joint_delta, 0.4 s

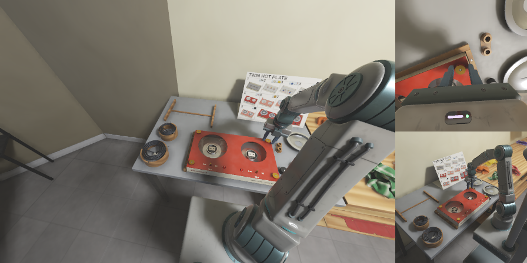R joints 31 22 16 112 -7 47 6, 491 -137 78, 0 2 -100, -30 -95 -2, 35. Torso joints 424. Base. Camera 1 163 633, 65 11 -75, 17 -99 0

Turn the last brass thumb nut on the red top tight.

R597515619500439507009500 B500500500
